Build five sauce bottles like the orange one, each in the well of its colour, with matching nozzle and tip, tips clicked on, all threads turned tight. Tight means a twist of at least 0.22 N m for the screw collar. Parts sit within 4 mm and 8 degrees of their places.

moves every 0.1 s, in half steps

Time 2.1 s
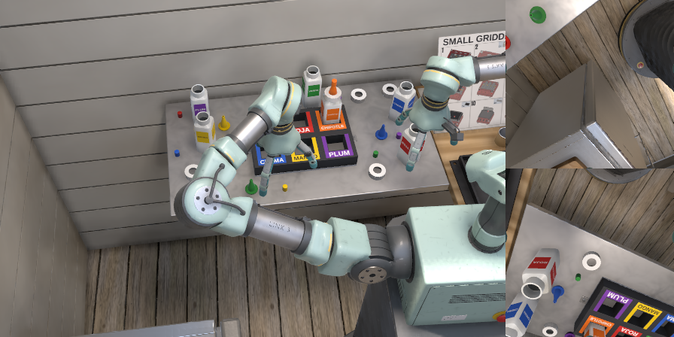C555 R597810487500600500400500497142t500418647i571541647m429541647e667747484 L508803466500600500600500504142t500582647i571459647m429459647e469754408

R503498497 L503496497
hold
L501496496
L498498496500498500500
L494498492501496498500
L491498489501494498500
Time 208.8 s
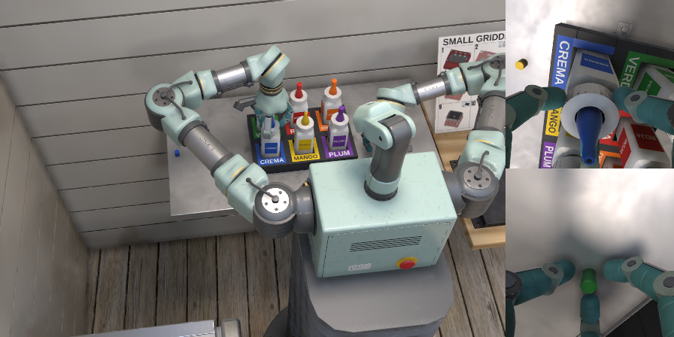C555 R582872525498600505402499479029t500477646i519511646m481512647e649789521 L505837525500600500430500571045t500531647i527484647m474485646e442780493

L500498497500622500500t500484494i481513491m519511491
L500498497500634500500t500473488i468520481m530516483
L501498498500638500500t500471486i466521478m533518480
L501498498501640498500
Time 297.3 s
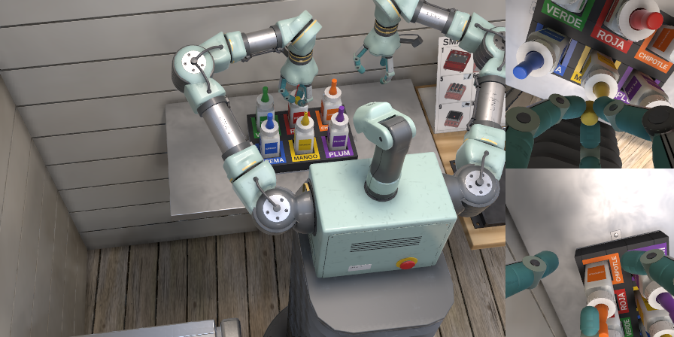C555 R579817556499600501439500421060t500462646i533519646m467519646e640768521 L524815529499600500548500588010t500512646i511494646m488493646e460755498

L548516481
L523514488
L507510495
hold
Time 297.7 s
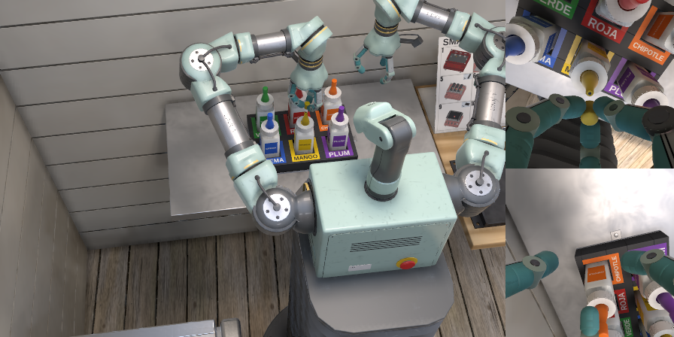C555 R579817556499600501439500421060t500462646i533519646m467519646e640768521 L529817527500600500547500588010t500512646i511494646m488493646e464757501

hold
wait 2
Lm513506493
hold
L497498497
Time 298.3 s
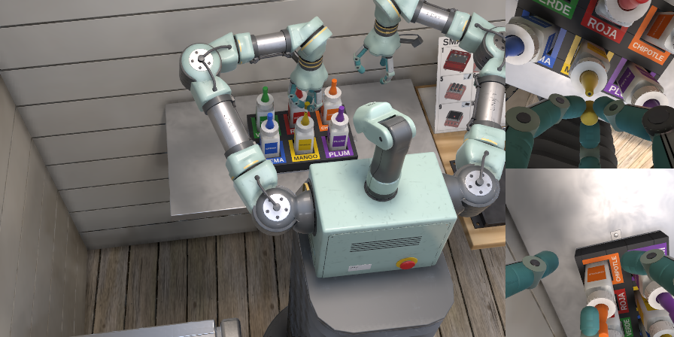C555 R579817556499600501439500421060t500462646i533519646m467519646e640768521 L529817527500600500548500588010t500512646i511494646m488493646e464757501

hold
hold
L500498497
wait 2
L501506498
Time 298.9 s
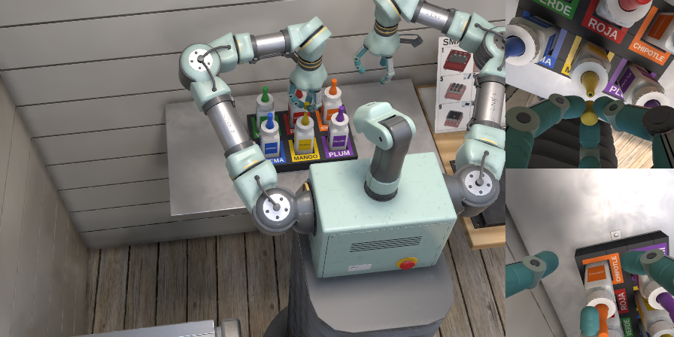C555 R579817556499600501439500421060t500462646i533519646m467519646e640768521 L529817527500600500548500588010t500512646i511494646m488493646e464757501

L500516500497500500500
L500524500
L500526500496500499500
L500522500
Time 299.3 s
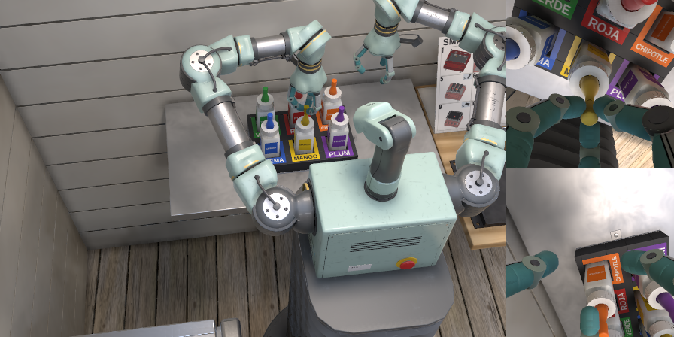C555 R579817556499600501439500421060t500462646i533519646m467519646e640768521 L529822528500600498548502588010t500512646i511494646m488493646e464759502

L500516497
L500508497
hold
hold
L500504497t500489494i485508491m516509490
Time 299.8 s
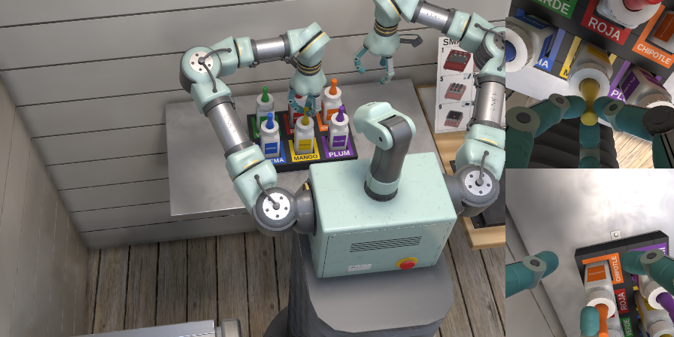C555 R579817556499600501439500421060t500462646i533519646m467519646e640768521 L529823528500600498548502588010t500512646i511494646m488493646e464761502

L500510497t500480488i474515481m526515480
L500516497t500472481i466520469m535520468
L500520497i465520468
L500520497i466519469
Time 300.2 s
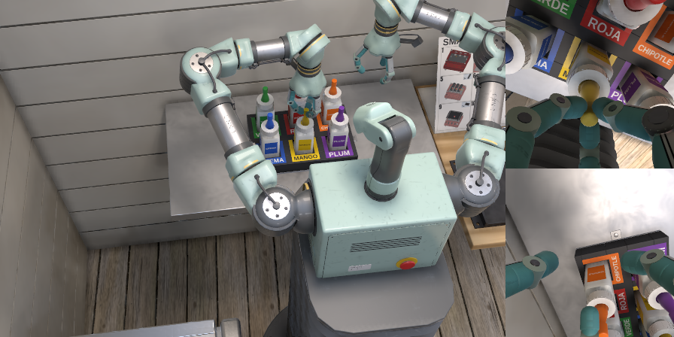C555 R579816556499600501439500421060t500462646i533519646m467519646e640768521 L529825528500600498548502588008t500511645i510495646m489493645e463762503

L500518497
hold
hold
hold
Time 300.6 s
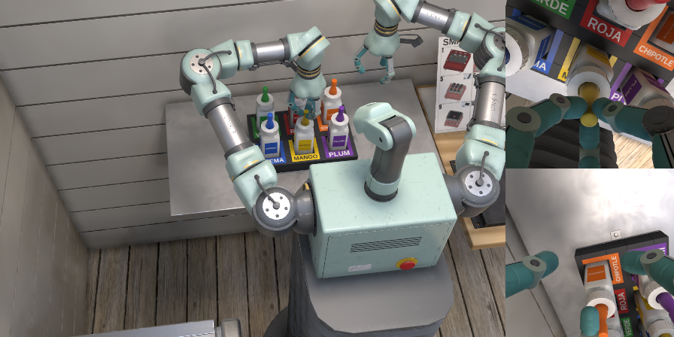C555 R579817556499600501439500421060t500462646i533519646m467519646e640768521 L529826528500600498547502588008t500511645i510495646m489493645e463763503

hold
hold
L500504497t500475483i468517473m532519473
L500502497499502502500t500488494i484509491m516509491
L500500497t500501500i500500501m500500501
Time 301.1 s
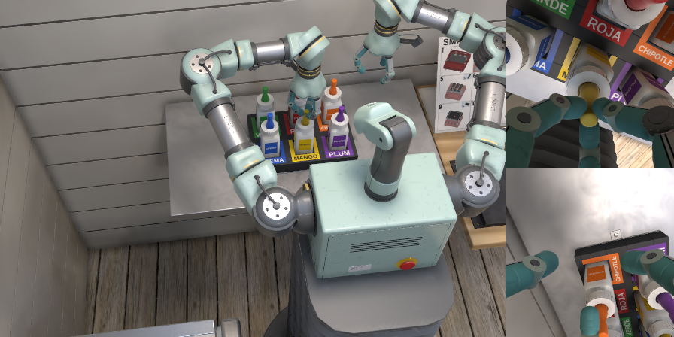C555 R579817556499600501439500421060t500462646i533519646m467519646e640768521 L529826528500600498548502588008t500511645i510494646m489493645e464763503

L500494497t500502500i501499500m499499500
L500482497500500500500t500503500i502499500m498499500
L498468496t500503500i503499499m498498499
L495450496t500510500i509495499m492495499
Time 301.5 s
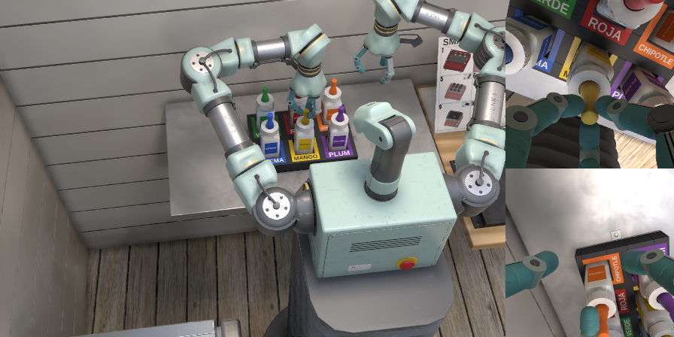C555 R579817556499600501439500421060t500462646i533519646m467519646e640768521 L529824528500600497548503588014t500515646i513493646m486492646e464761503

L488440495t500518500i516490500m484491500
L467444493t500520501i518489501m483490501
L441452492
L411464487502498501500t500507500
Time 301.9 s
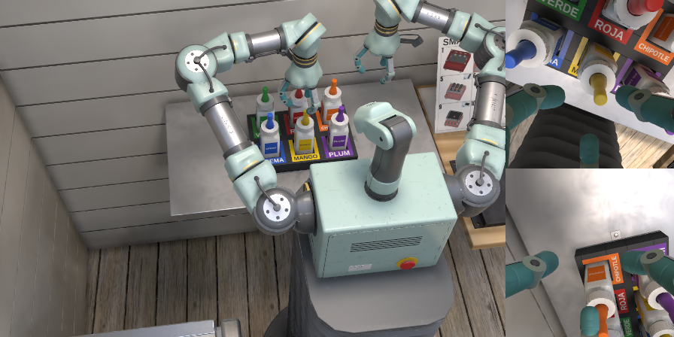C555 R579816556499600501439500421060t500462646i533519646m467519646e640768521 L524815527500600498548502588053t500535647i530483647m470482646e460756498

L390472485t500503500m497499500
L377480484503500500500
L372486483
L372490483
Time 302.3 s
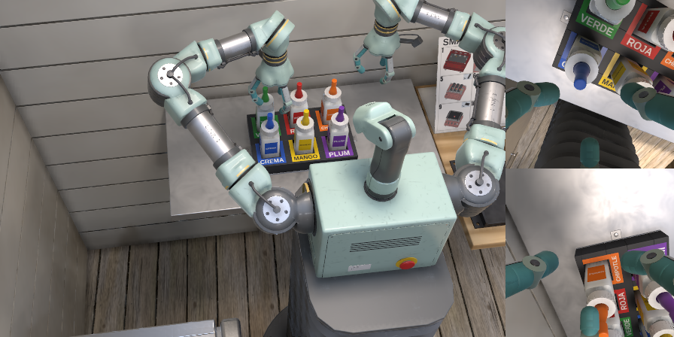C555 R578817556499600501439500421060t500462646i533519646m467519646e640768521 L504811525500600499548501588059t500538647i532481647m467481646e446755487

L375494483502500501500
L380500484
L388506484
L408516488
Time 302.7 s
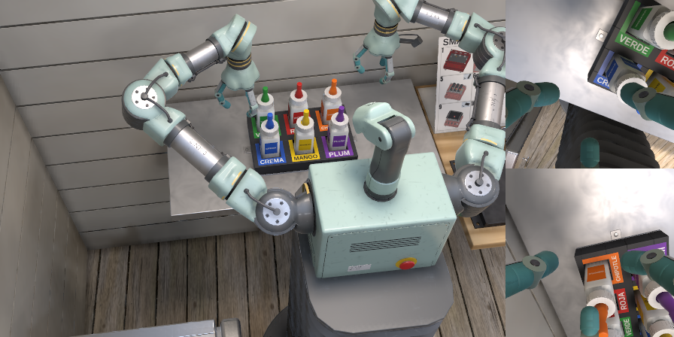C555 R578816556499600501439500421060t500462646i533519646m467519646e640768521 L483811523500600500548500588059t500538647i532481647m467481646e433758473

L432522490
L461522493
L483516496502500501500
L495508496
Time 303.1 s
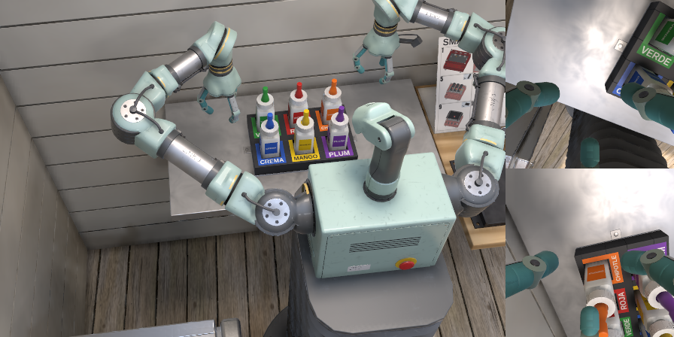C555 R578817556499600501439500421060t500462646i533519646m467519646e640768521 L474815522500600500548500588059t500538647i532481647m467481646e429761468

hold
hold
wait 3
L504496498
hold
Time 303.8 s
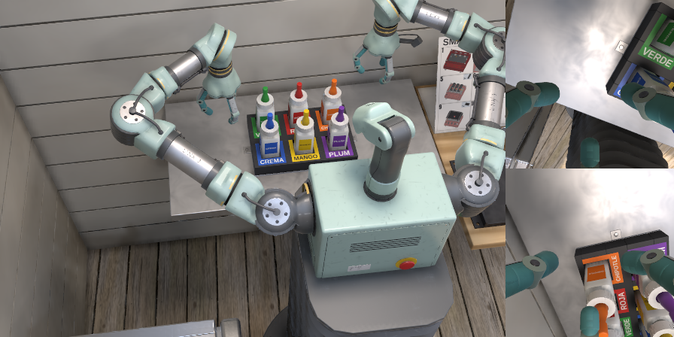C555 R578817556499600501439500421060t500462646i533519646m467519646e640768521 L474816522500600500548500588059t500538647i532481647m467481646e428762468

hold
L504498498
hold
hold
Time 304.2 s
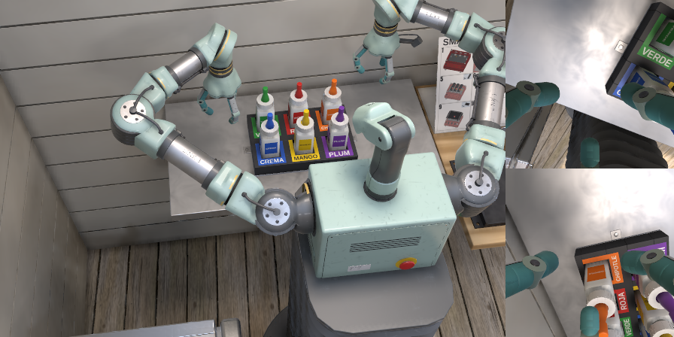C555 R578816556499600501439500421060t500462646i533519646m467519646e640768521 L474816522500600500548500588059t500538647i532481647m467481646e428762468

hold
hold
hold
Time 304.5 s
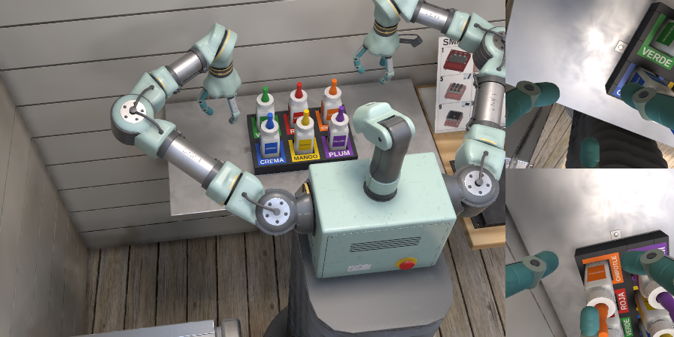C555 R578817556499600501439500421060t500462646i533519646m467519646e640768521 L474816522500600500548500588059t500538647i532481647m467481646e428762468

hold
L501496498
done
